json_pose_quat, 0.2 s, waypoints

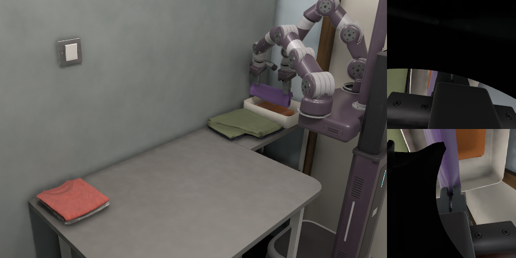R 390 -144 956, -1 -17 -99, 0 -99 17, 8. L 580 -143 958, 21 -30 -93, 1 -95 30, 8. Base. Camera -638 1609 1667, 63 -65 -43, -71 -70 2
{"right": {"position": [0.390, -0.144, 0.956], "rotation": [0.083, 0.997, 0.002, -0.005], "gripper": 0.008}, "left": {"position": [0.580, -0.143, 0.958], "rotation": [0.152, 0.983, 0.020, 0.104], "gripper": 0.008}, "base": [0.000, 0.000, 0.000]}

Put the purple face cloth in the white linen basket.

{"right": {"position": [0.387, -0.147, 0.950], "gripper": 0.004}, "left": {"position": [0.578, -0.145, 0.952], "rotation": [0.152, 0.983, 0.018, 0.105], "gripper": 0.005}}
